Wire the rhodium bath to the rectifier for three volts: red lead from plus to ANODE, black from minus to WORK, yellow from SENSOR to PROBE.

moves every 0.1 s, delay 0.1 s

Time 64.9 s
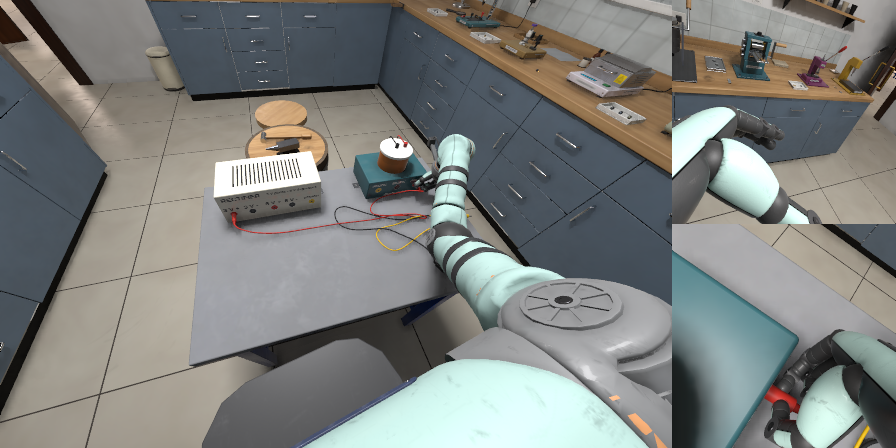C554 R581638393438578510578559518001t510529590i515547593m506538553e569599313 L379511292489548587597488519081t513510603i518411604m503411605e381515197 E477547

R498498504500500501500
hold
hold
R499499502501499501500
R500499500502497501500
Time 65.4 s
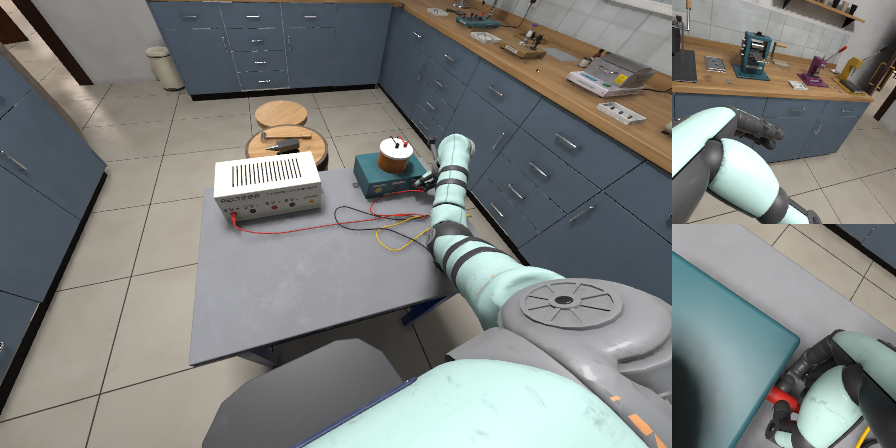C554 R581638393438578510578560518001t510529590i515547593m506538553e569599313 L379511292489548587597488519081t513510603i518411604m503411605e381515197 E477547

R500499499502497500500
R501499497502497500500
hold
hold
hold
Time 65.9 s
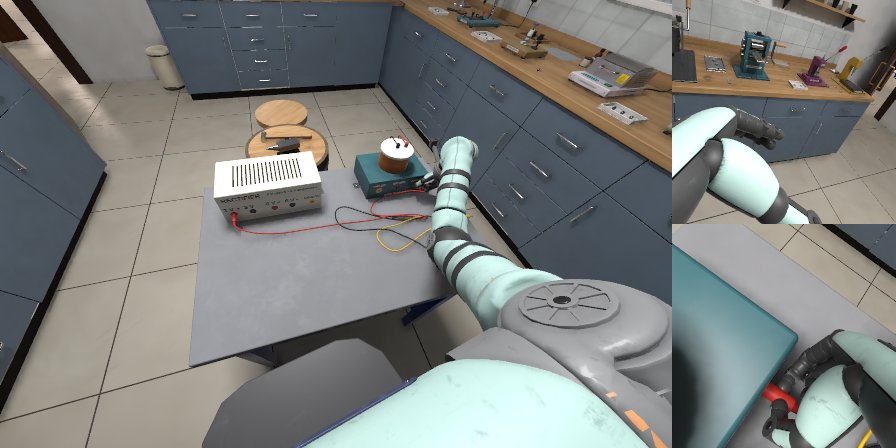C554 R582638391437577510577559523001t512528590i516547593m506538553e570601310 L379511292489548587598488519081t513510603i518411604m503411605e381515196 E477547

Lm500501500
Li498500500m500513500
Li497500500m500540488
Li496500500m501547471
Li497500500m502537460
Rt503518488 Li498500500m502517468
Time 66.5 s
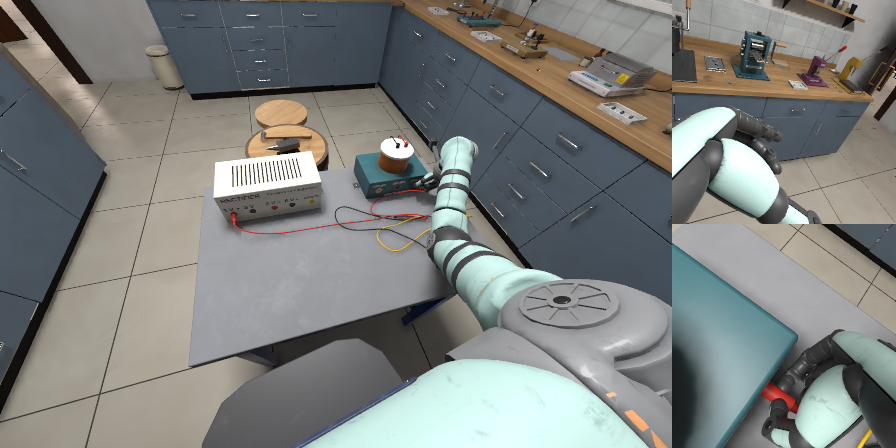C554 R582638391437577510577559524001t513528590i516546593m506538553e570601310 L379511292489548587598488519066t513510603i514411604m504454587e381515195 E477547

hold
hold
Lm500500498
Rt502510495i502490494
Rt500500501i500499500
Rt500499500i500501500
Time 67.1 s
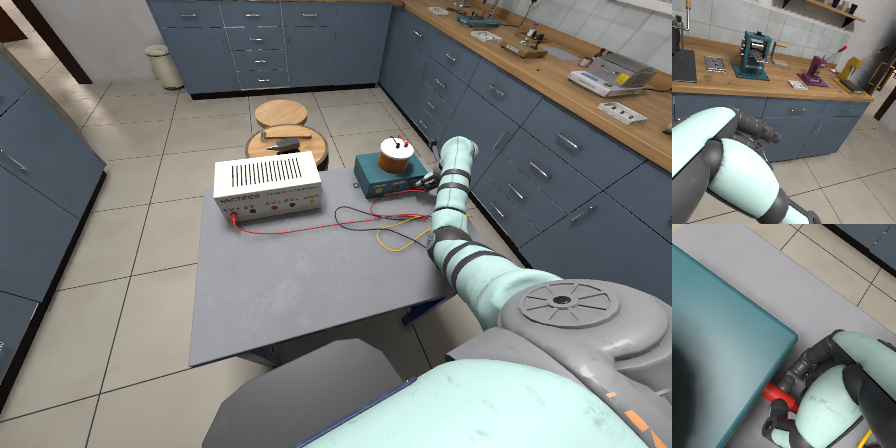C554 R582638391437577509577559523001t513528590i515546593m506538553e570601310 L379511292489548587598488519061t513511603i513411604m505463563e381515195 E477547

Rt500498500i500502500
Rt500498499i500503499
Rt500498500i500503500
Rt501492500i499510500m500499504
Rt501493501i499509500m500500505
Rt501496500i499506499m500500505
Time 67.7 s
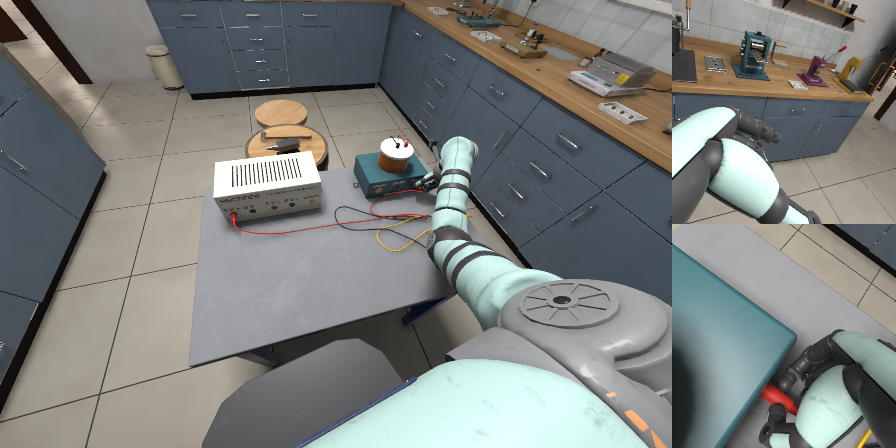C554 R582638391437577509577560523008t512523591i515552593m506538553e570601310 L379511292489548587597488519061t513511603i513411604m505463562e381515195 E477547

Rt501501500m500500505
R503494498m500500504
R509487497m500499504
R514479493
R516472485500499500500
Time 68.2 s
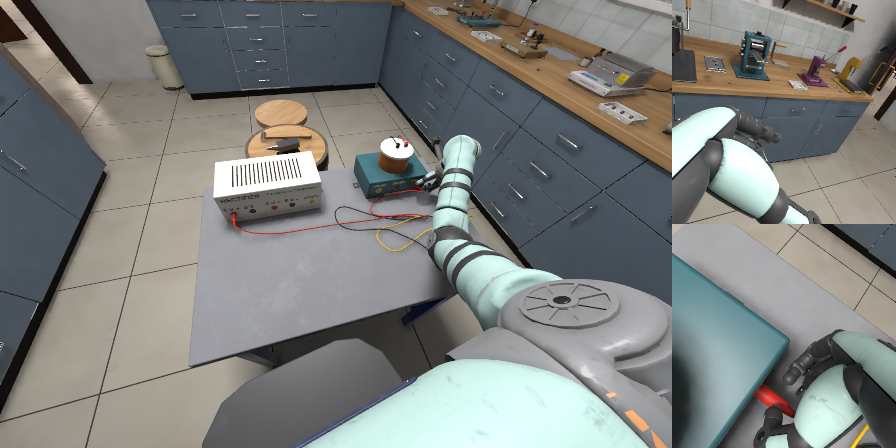C554 R584636391437577510577560524014t514521591i514557592m506537561e570600310 L379511292489548587598488519061t513511603i513411604m505463562e381515195 E477547

R509470481502494496500e498507494
R496472481506486490500
R485476483508481486500
R479481487508479484500
R476484489508478484500
